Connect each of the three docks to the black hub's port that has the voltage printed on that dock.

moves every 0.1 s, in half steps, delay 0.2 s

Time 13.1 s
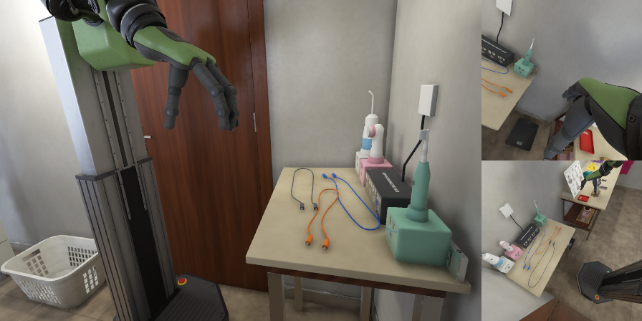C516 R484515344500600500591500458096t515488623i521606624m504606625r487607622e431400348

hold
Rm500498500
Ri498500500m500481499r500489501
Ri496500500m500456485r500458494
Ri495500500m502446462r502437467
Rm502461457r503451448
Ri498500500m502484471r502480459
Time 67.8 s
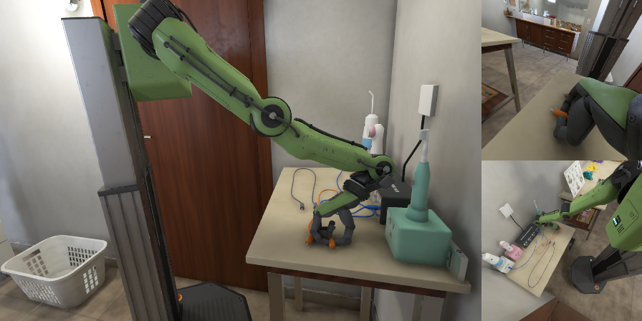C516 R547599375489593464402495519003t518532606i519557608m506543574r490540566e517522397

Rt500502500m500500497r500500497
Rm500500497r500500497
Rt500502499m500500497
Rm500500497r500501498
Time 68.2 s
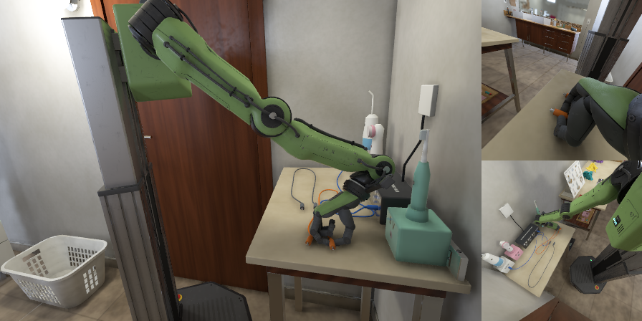C516 R547599375489593464402495519002t518534606i518556608m506543570r490540562e517522397

hold
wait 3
R498502501
hold
hold
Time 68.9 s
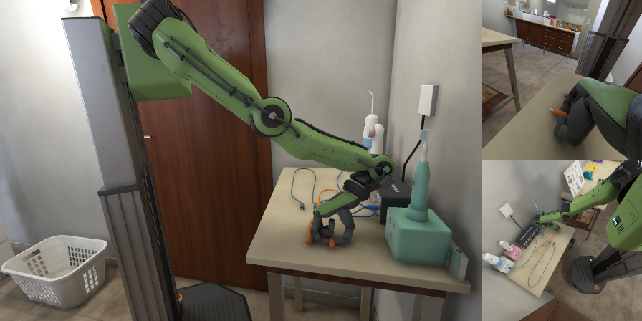C516 R547599375489593464402495519002t518534606i518557608m506543567r490541560e517522397

R498490501499500503500t500504498i501495498m500501499r500501499
R499480503499504507500m500501498r500501498
R505468506495512507500t500502499i501496498
R509460509487520504500
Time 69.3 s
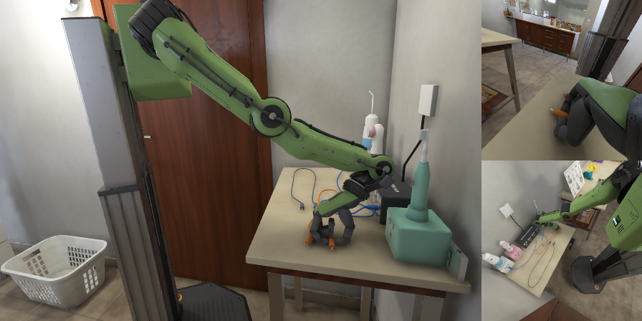C516 R547599375488592464402494519002t518534606i518557608m506544567r490542560e516523397

R509462513475528499500m500500501r500500501
R509468518466534494500
R511472519456542488500
R511476519452546484500
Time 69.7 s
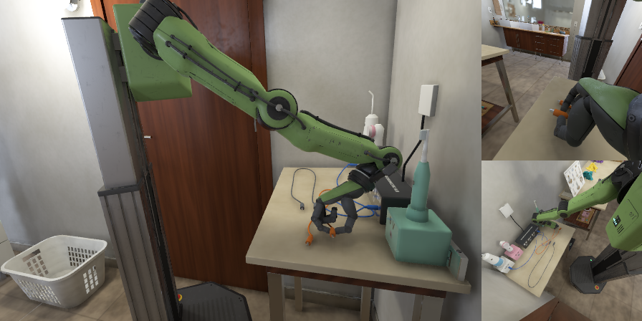C516 R548591376480588457406494533002t518534606i519557608m506544565r490542558e521518398

R512480521447550479500
R512482521446552475500
R512486521447554473500t500503499r500499500
R510488520448556472500t500504498i500495497
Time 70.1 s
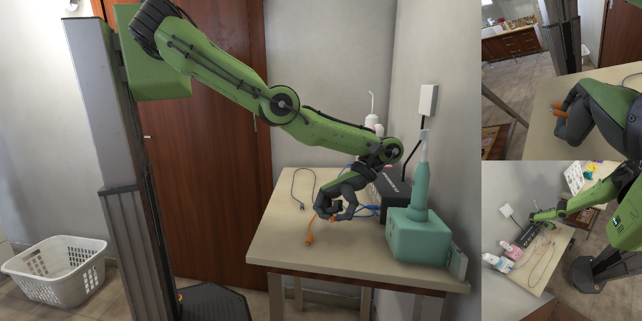C516 R550585380471572437423521560002t518534606i519557608m506544566r490542559e522516400

R511488519451556468500i501494497m500500499r500500499
R511490517453556467500t500505497m500500498r500501498
R509494518456558466500t501506497i502493497m500500498r500501498
R511494517459560462500m500500498r500501498
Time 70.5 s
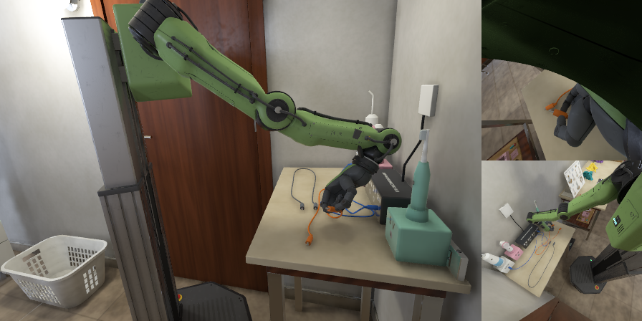C516 R552581384456553427459560569002t517534606i518556608m506544566r490542559e519520401

R511496517461560461500t501506497i501492496
R508496516465562461500
R508498516467564465500m500501499
R510500515472566469500
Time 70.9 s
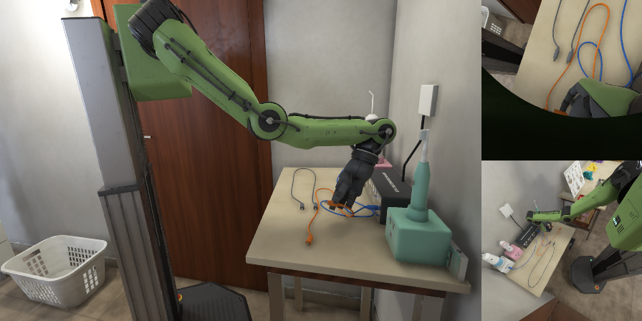C516 R553580388438546436508585553001t517534606i520556608m506544563r490543556e514525400

R510502515476560474500
R509504513482550477500i501493497
R506504513488536484500t500504499i500495498
R504502509493522490500t500503499i500496498m500499502r500499501
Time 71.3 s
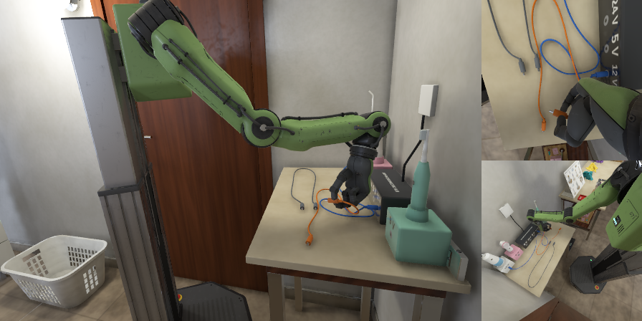C516 R555580392424551458546586521002t517534606i519556608m506545563r490543556e510529399

R503500505497510495500m500499503r500499502
Ri501495497m500499503r500499502
hold
hold
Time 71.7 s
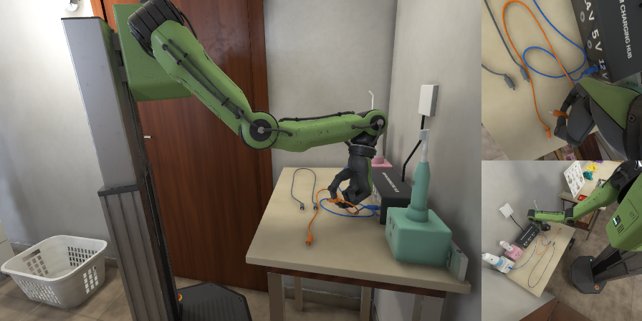C516 R556581394422555470556582505002t517534607i518556609m506544564r490542557e509530399

B500500505
B500500519
R499500503 B500500538
R500500504 B500500552
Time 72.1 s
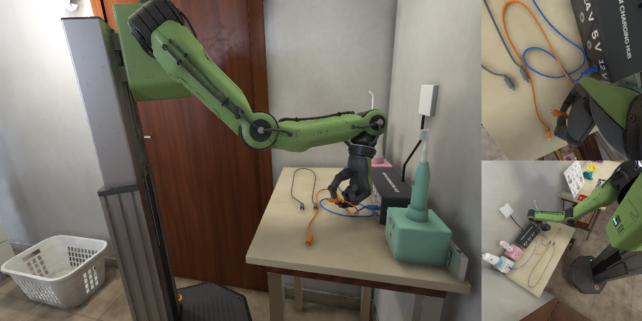C516 R556581395422555469556582506002t517534607i518556609m506544566r490542558e509530399

R502500504 B500500556
B500500550
B500500536
B500500517
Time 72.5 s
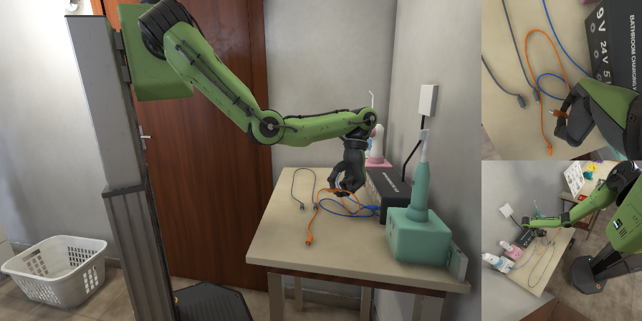C516 R562581413427555459555582513002t517534607i518556609m506544566r490542558e515530411

R499500496
hold
hold
hold
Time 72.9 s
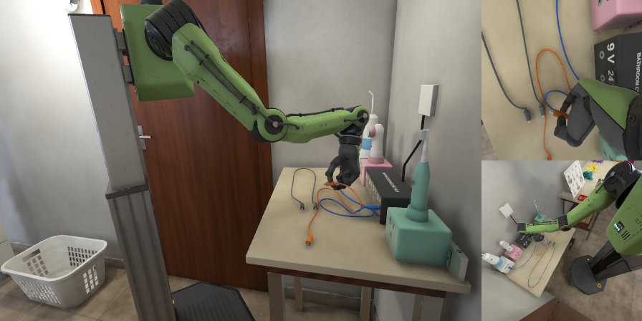C516 R564581422430555454554582517002t517534607i518556609m506544566r490542558e517530417

hold
R503498503499508496500
R506496509498518490500
R509492512494532483500
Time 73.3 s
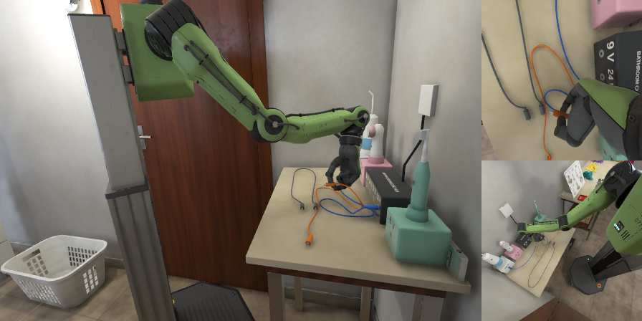C516 R564581422430555454554582517002t517534607i518556609m506544566r490542558e517530416

R512492514492546477500
R512492515491558471500
R513492517492568467500
R513494519493572465500
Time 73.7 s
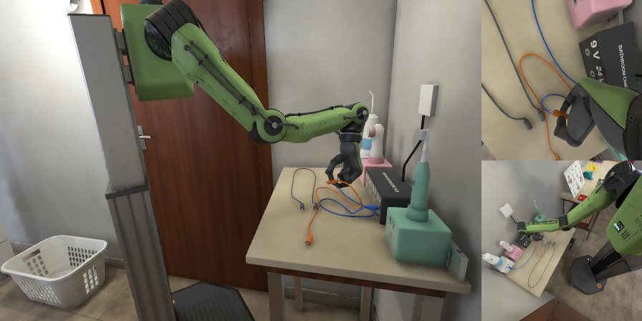C516 R565580425428562468565576500002t517534607i518556609m506544566r490542558e516530416

R513496519497574462500
R513498519502572460500
R513500519506572459500
R511502520511572460500
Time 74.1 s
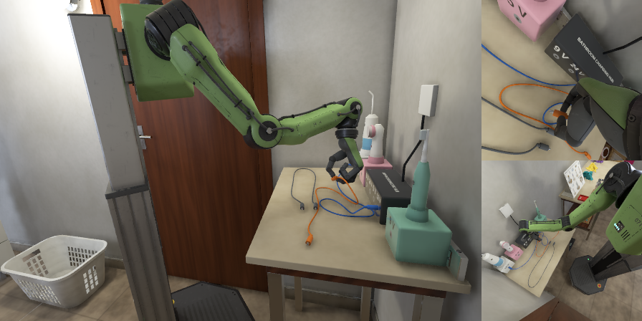C516 R569579430439579501572556459002t517534607i518556609m506544566r490542558e511534414

R511504520516570459500
R513508519521570462500
R514510521524570465500
R514512523530572470500
